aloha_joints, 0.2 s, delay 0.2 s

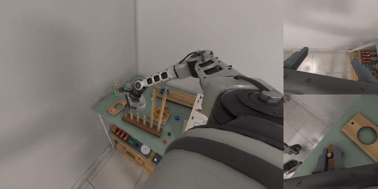R joints 81 63 -115 89 116 -34 -55, 473 -281 84, 24 47 -85, 89 -46 0, 13. L joints 124 80 -103 127 82 -79 47, 430 319 384, 57 0 -82, 0 -100 0, 110. Torso joints 475. Base. Head -45 40. Camera 100 -60 577, 54 -54 -65, -71 -71 0
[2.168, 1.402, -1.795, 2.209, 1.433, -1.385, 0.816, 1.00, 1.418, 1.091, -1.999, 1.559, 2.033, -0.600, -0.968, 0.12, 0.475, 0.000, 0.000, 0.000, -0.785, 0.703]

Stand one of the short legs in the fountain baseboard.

[2.168, 1.401, -1.795, 2.210, 1.433, -1.386, 0.817, 1.00, 1.472, 1.185, -1.940, 1.574, 2.093, -0.754, -1.017, 0.00, 0.475, 0.000, 0.000, 0.000, -0.784, 0.703]
